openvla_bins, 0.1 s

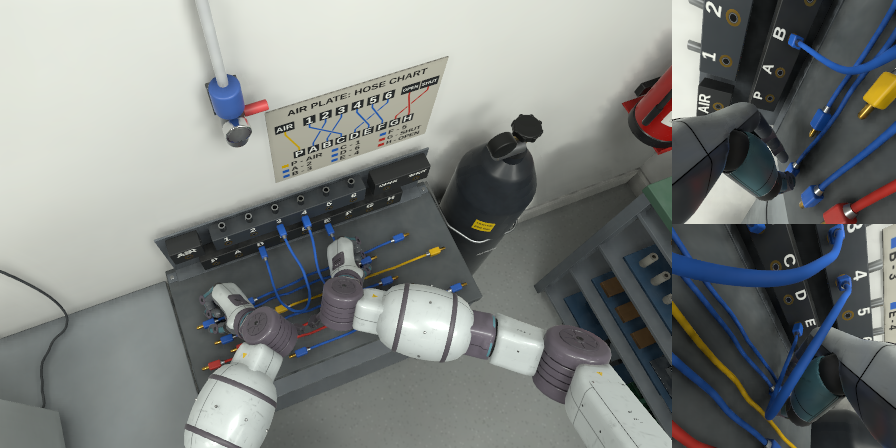R 64 89 1347, 51 9 86, -37 -87 32, 7, tips 21 39 153, 24 77 155, 8 54 93. L -286 220 1281, -58 49 65, 39 87 -31, 7, tips 21 -39 153, 23 -78 155, 9 -55 93. Base. Camera 2059, 2 -40 -92

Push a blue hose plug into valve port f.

129 130 127 128 128 128 16 128 128 128 128 128 128 128 128 128 128 128 129 128 128 128 14 128 128 128 128 128 128 128 128 128 128 128 128
